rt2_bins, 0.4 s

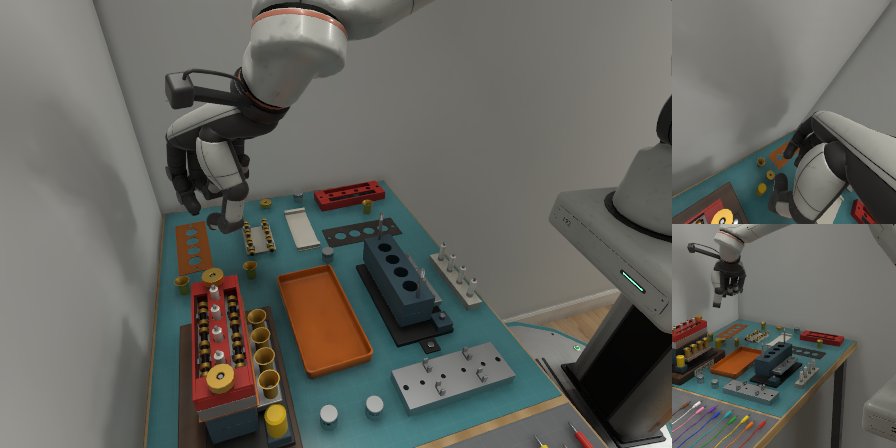R 822 4 153, 14 11 -98, 63 -78 0, 15, tips 24 40 155, 25 93 157, 9 62 105, -14 57 93, -31 55 84. Base. Camera 713 451 462, -13 -80 -59, -99 15 1

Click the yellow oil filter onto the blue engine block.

0 128 128 96 128 128 128 226 128 128 128 128 128 128 128 128 128 128 128 128 128 128 128 128 128 128
